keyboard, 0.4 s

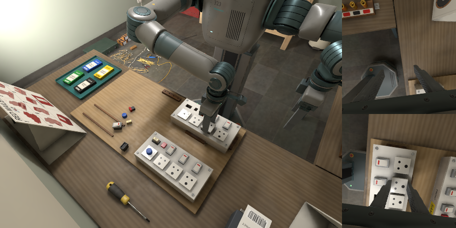R 138 640 439, -1 100 0, -61 -1 -80, 46. L 431 561 410, 0 100 0, -60 0 -80, 90. Base. Camera 727, -2 79 62, 100 3 0

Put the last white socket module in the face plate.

R> f19 x10
